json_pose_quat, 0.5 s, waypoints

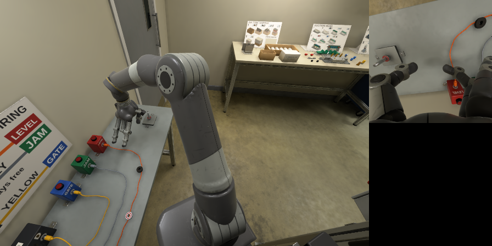R 624 170 133, 0 -1 -100, -71 70 -1, 59, tips 0 -43 166, 30 123 158, 0 40 168, -30 124 158. Base. Camera 13 125 750, 63 -27 -73, -40 -92 0
{"arm": {"position": [0.624, 0.170, 0.133], "rotation": [0.001, -0.384, 0.923, -0.003], "gripper": 0.059, "thumb": [0.000, -0.043, 0.166], "index": [0.030, 0.123, 0.158], "middle": [0.000, 0.040, 0.168], "ring": [-0.030, 0.124, 0.158]}, "base": [0.000, 0.000, 0.000]}

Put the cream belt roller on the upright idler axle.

{"arm": {"position": [0.519, 0.244, 0.131], "rotation": [-0.002, -0.385, 0.923, -0.001], "thumb": [0.000, -0.042, 0.166], "index": [0.030, 0.124, 0.157], "middle": [0.000, 0.040, 0.169], "ring": [-0.030, 0.124, 0.157]}}
